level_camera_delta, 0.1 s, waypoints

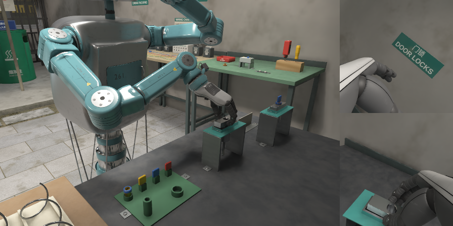R 180 315 723, 31 94 17, 63 -6 -77, 22, tips 15 27 125, 24 64 125, 7 65 125. L 102 -90 723, 0 7 -100, -100 8 1, 96, tips 15 12 123, 21 -106 124, 4 -106 125. Camera 1269, 0 37 93, 100 1 0

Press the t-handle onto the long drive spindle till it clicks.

R500500500500500500509t500496500i500504500m500506500 L500500500
